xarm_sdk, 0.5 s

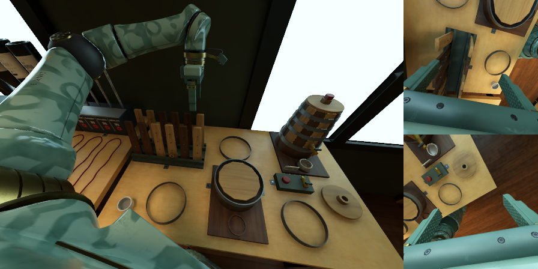R 547 -388 419, 0 0 -100, 5 -100 0, 110. L 512 269 335, -15 -7 -99, -91 -37 17, 107. Base. Head 29 45. Camera 146 40 594, 62 34 -71, 49 -87 0
right.set_servo_cartesian([547.3, -387.5, 419.3, 179.8, 0.0, 2.9])
right.set_gripper_position(850)
left.set_servo_cartesian([511.8, 268.7, 334.7, 170.4, -0.4, -67.7])
left.set_gripper_position(829)
base.move(0.0, 0.0, 0.0)
head.move(29.0, 45.2)

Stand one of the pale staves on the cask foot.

right.set_servo_cartesian([447.3, -370.6, 344.4, 179.7, -0.3, 34.9])
left.set_servo_cartesian([506.5, 266.2, 286.9, 170.4, -0.4, -67.7])
left.set_gripper_position(401)
base.move(0.2, 0.0, 0.0)
